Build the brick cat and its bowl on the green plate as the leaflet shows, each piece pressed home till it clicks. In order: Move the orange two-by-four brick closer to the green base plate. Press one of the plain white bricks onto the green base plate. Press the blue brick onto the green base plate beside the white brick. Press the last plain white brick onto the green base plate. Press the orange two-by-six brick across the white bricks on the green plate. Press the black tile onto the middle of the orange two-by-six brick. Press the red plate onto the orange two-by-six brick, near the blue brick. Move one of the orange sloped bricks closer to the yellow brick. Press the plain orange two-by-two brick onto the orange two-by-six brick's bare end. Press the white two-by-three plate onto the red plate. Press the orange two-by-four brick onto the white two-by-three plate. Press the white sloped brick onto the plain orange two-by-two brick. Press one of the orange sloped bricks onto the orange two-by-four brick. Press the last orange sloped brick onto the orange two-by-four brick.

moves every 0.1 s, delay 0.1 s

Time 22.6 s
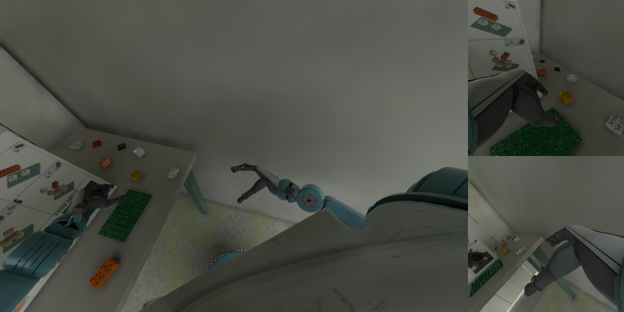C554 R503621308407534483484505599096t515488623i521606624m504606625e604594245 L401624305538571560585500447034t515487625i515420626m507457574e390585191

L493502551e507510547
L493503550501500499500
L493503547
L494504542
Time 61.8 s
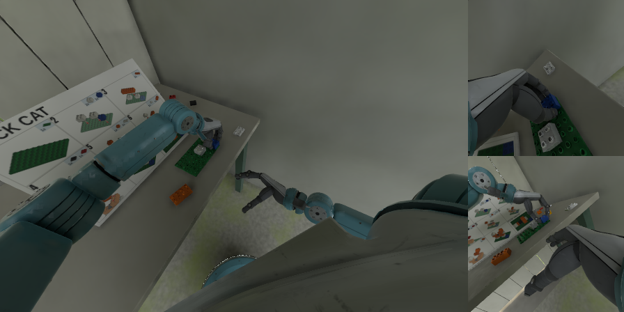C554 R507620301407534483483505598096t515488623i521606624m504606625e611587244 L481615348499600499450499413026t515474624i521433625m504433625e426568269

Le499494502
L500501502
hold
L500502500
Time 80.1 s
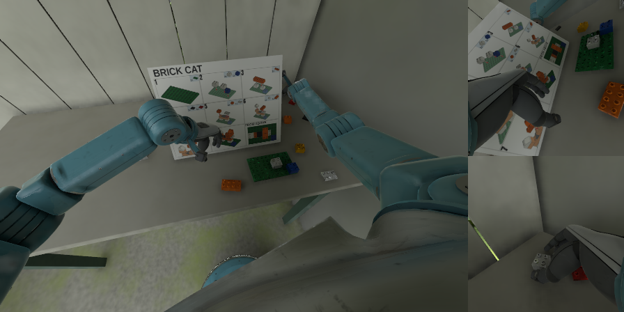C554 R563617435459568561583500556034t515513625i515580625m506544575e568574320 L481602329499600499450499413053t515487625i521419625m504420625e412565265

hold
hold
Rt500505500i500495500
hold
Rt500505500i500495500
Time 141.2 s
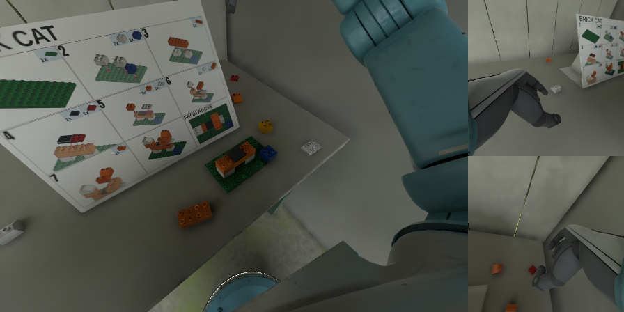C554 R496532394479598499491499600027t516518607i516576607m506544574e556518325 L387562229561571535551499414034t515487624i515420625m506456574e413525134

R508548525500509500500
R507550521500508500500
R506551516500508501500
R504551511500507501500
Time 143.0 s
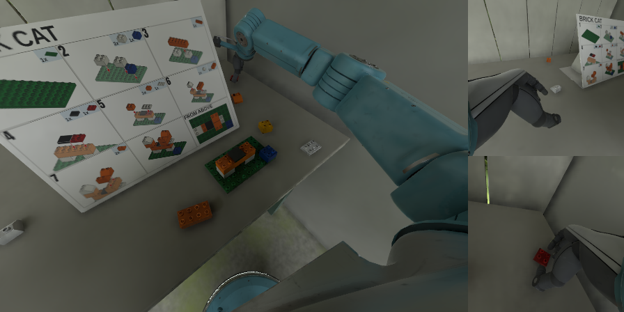C554 R501583407478598503517500599027t516518607i516576607m506544574e556544326 L387562229561571535551499414034t515487624i515420625m506456574e413525134

R499507503
R500509503501501501500
R500508502
R500506501500500500500
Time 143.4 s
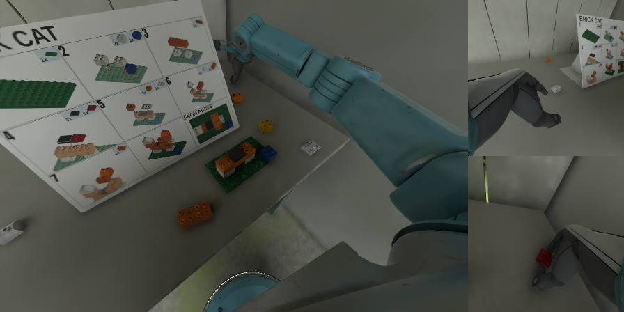C554 R500586408477597504517500599027t516518607i516576607m506544574e554545326 L387562229561571535551499414034t515487624i515420625m506456574e413525134

hold
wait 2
Rt501505500i501495500
hold
hold
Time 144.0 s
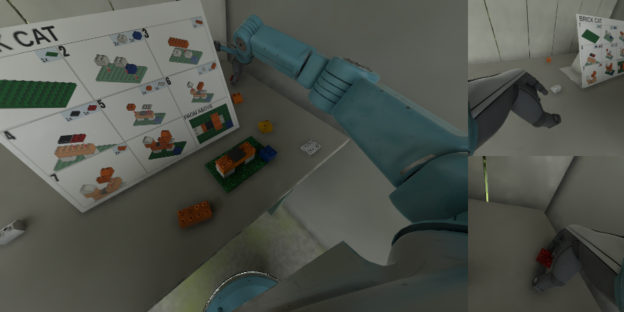C554 R500586409477597504517500599027t516518606i516575607m506544574e554545326 L387562229561571535551499414034t515487624i515420625m506456574e413525134

Rt500503500i500495500
Ri500495500
Rt499500500
Rt499497500i500495500
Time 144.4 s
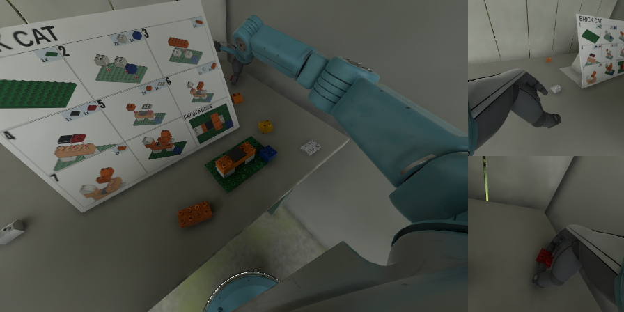C554 R500586409477597504517500599019t517522606i517569607m506544574e554545326 L387562229561571535551499414034t515487624i515420625m506456574e413525134

Ri500495500
hold
Rt500503500i500499499
Rt500508499i501497498m500500497
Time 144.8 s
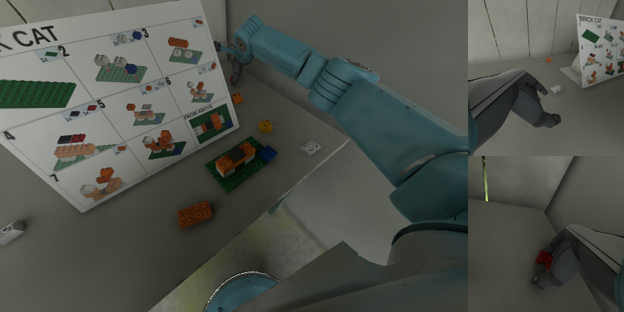C554 R500586409477597504517500599019t517520606i518564608m506544574e554545326 L387562229561571535551499414034t515487624i515420625m506456574e413525134

Rt500512498i501493496
Ri502491496m500500497
Rt501510497i502488495m500500497
Rm500500497
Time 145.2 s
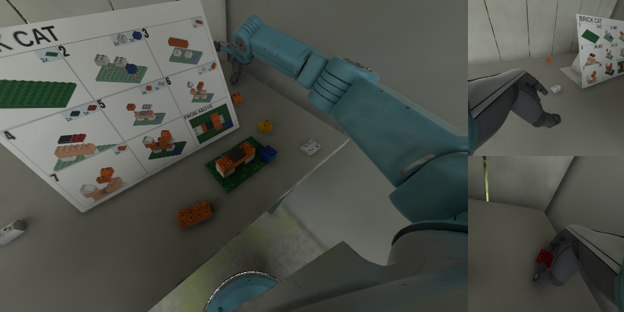C554 R500586409477597504517500599016t517524606i517566608m506544571e554545326 L387562229561571535551499414034t515487624i515420625m506456574e413525134

Rm500500497
Rm500500497
R500502500
R500498500t500509496m500500497
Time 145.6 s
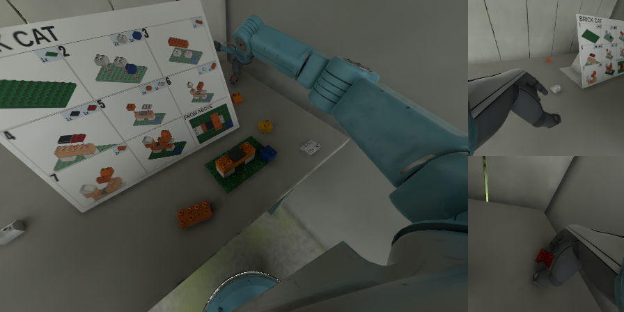C554 R500586409477597504517500599016t518524607i518566608m506544568e554545326 L387562229561571535551499414034t515487624i515420625m506456574e413525134

R500493500
R500486500t499508496i502489495m500500497
R500483500t498504497i501492497m500501498
R500484500t498503498i501493498m500501498
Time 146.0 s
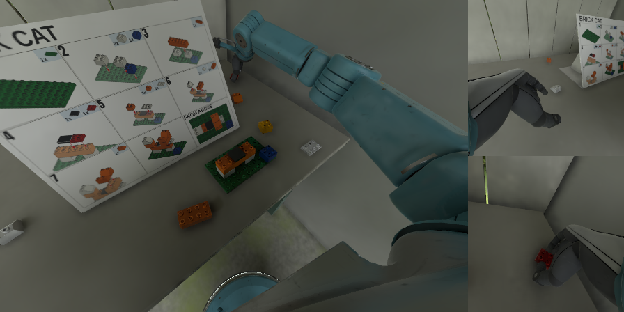C554 R500583409478597504517500599016t518524607i517566608m506544565e554544326 L387562229561571535551499414034t515487624i515420625m506456574e413525134

R500487500t499503498i501493497
R500491500
R499495500
R499498500
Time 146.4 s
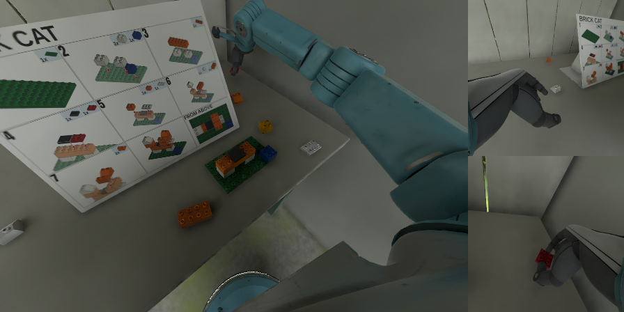C554 R500577409478597504517500599016t517524607i517566608m506545563e554541327 L387562229561571535551499414034t515487624i515420625m506456574e413525134

hold
hold
B500501499
B497509492
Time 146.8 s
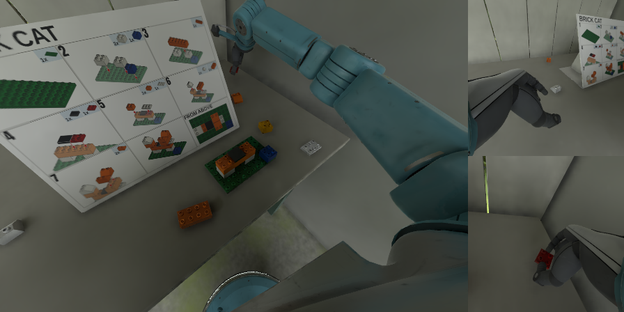C554 R500577409478597504517500599016t517524607i517566608m506545563e554541327 L387562229561571535551499414034t515487624i515420625m506456574e413525134

B492522480
B487536468
B484546459
B483551455
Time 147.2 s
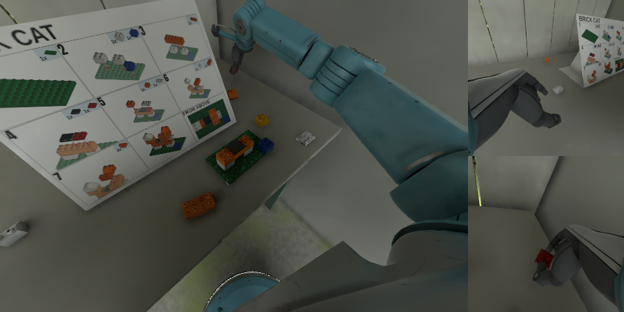C554 R500577409478597504517500599016t517524607i517566608m506545563e553541326 L387562229561571535551499414034t515487624i515420625m506456574e413525134

B484549456
B486542462
B490530472
B495515486
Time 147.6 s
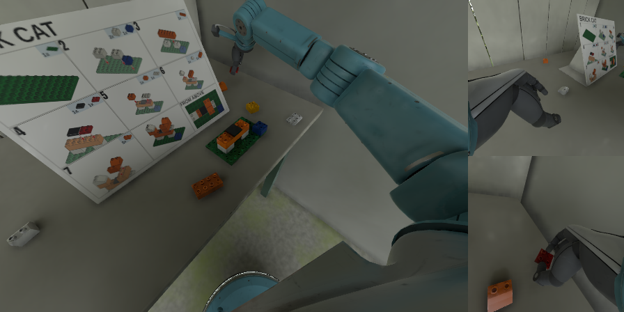C554 R500577409478597504517500599016t517524607i517566608m506545563e554541328 L387562229561571535551499414034t515487624i515420625m506456574e415525135

R501501501 L501500501
hold
hold
hold
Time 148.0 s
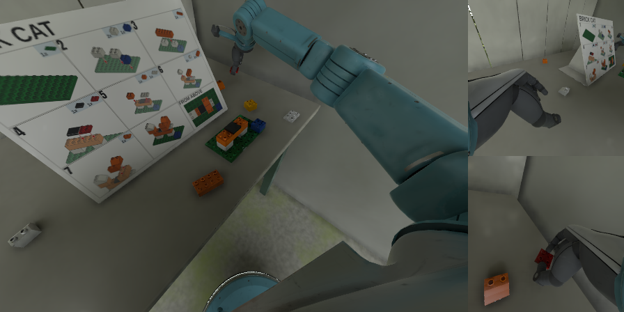C554 R500577409478597504517500599016t517524607i517566608m506545563e554541326 L387562229561571535551499414034t515487624i515420625m506456574e412525134

hold
R500499500
R500495499
R500490496500499500500
R501486486500497500500
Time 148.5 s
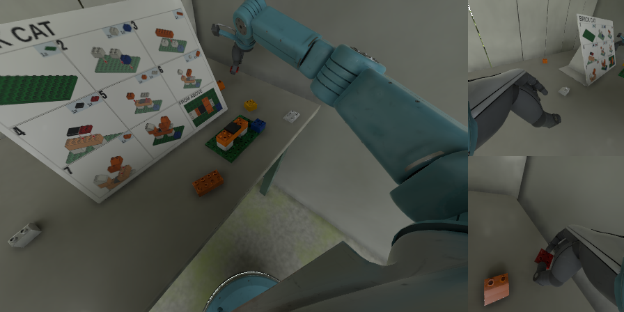C554 R500576408478597504517500599016t517524607i517566608m506545563e554540327 L387562229561571535551499414034t515487624i515420625m506456574e413525134

R502486476500494500500
R503489466500490500500
R503492460500486500500t499505497i502492497
R503494456499483501500t499506496i502490496
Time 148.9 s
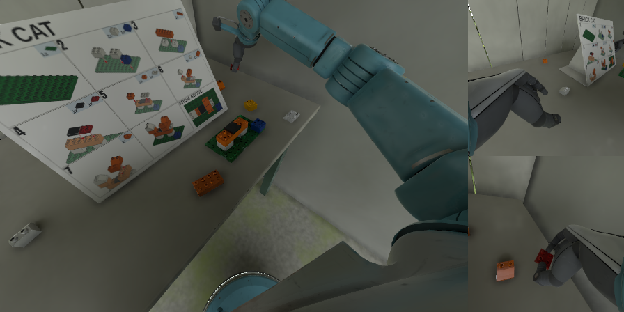C554 R501570399477597503508499600016t517524607i517566608m506545563e564541326 L387562229561571535551499414034t515487624i515420625m506456574e413525134

R503496455499481501500t499507496e536502493
R502497455499480500500t499508496i501488495
R502498454499480500500t500509495i502487494
R502499454499481500500
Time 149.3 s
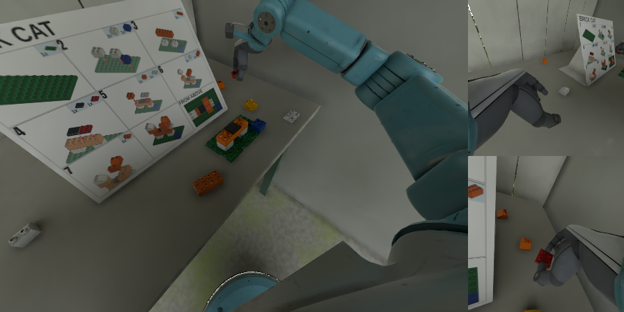C554 R502568380477597497482499598016t517525607i517567609m506545563e579543323 L387562229561571535551499414034t515487624i515420625m506456574e413525134

R503499455499481501500
R502500455499480501500
R502501455499480500500
R502502455499481500500
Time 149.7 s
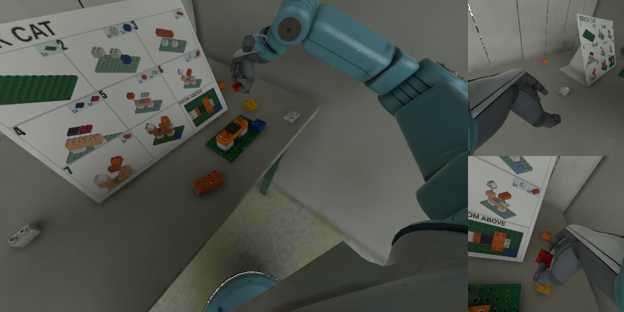C554 R503568360478597490455499590016t517525607i518567609m506545563e590544319 L387562229561571535551499414034t515487624i515420625m506456574e413525134

R502502456499481501500e518498490
R502503461499482501500e515497491
R501503466499484500500
R501505472499487500500
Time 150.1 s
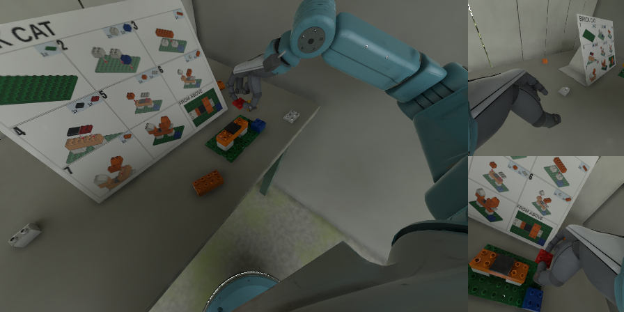C554 R504569342481597485433499574016t517525607i518567609m506545563e598544315 L387562229561571535551499414034t515487624i515420625m506456574e413525134

R501506478499490500500t499505497i501491496
R501506486t499503498i500493498
R500506493500498500500i501493497
R500504497
